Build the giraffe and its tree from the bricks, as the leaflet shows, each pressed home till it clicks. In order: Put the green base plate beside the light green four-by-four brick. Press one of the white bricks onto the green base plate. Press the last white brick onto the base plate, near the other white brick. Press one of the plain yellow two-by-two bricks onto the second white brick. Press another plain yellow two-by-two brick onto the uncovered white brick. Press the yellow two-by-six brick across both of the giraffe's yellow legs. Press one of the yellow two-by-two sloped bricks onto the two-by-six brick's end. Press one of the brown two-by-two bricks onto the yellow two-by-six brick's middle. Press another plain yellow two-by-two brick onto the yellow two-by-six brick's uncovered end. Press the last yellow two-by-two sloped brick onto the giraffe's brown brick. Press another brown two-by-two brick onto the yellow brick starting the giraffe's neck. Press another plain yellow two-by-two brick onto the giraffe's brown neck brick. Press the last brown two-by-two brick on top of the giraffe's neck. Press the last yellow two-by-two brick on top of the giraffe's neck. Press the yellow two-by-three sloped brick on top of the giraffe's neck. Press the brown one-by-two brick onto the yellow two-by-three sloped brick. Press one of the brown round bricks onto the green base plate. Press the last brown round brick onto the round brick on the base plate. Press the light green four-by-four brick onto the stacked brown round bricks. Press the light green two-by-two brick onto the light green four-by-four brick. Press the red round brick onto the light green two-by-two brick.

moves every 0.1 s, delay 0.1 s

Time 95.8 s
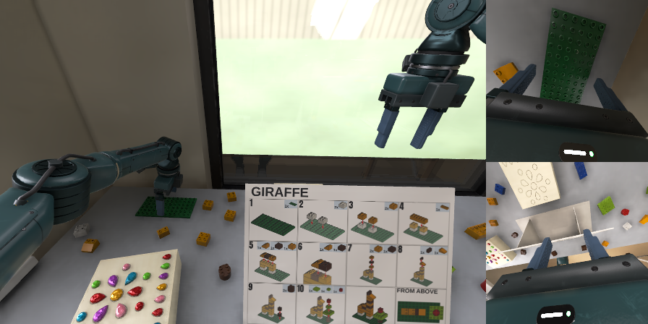C531 R577544338500600499600500496060e613513276 L435622382479598501506500600110e428550310

L498511500
hold
L499500500
hold
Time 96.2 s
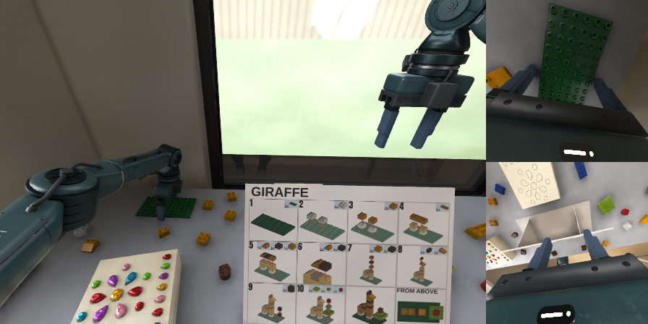C531 R577544338500600499600500496060e613513276 L435627382479598501506500600110e429553310

hold
L501500500500500500460
L501500500500500500460
L500500500500500500460
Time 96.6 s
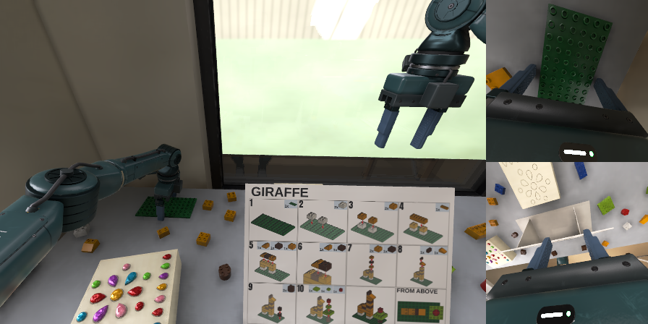C531 R577544338500600499600500496060e613513276 L434627382479598501506500600107e429553310

L500500500500500500460
L500500500500500500490
L500500500500500500490
L500497500500500500490
L500485500e496486501
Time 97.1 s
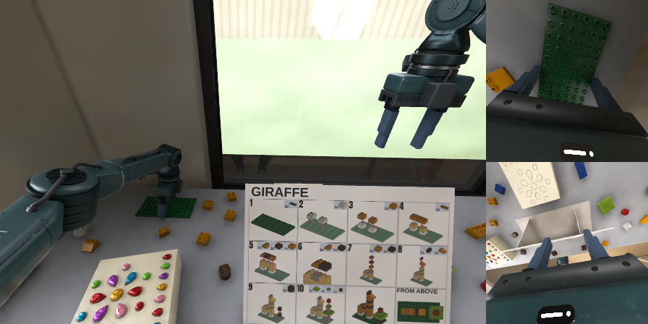C531 R577544338500600499600500496060e613513276 L434627382479598501506500600095e429553310

L500470499500501500500
L502456494500505500500
L506450487500510500500
L509446479500516500500
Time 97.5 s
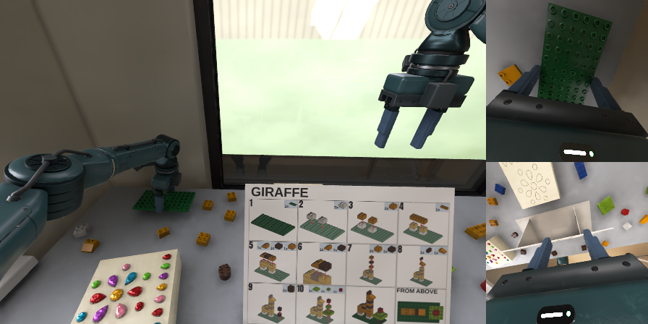C531 R577544338500600499600500496060e613513276 L435616381479598502509500600095e424545310

L512447472499520499500e466462483
L513447469499523499500e469463480
L514449468499523500500
L514448467500524500500
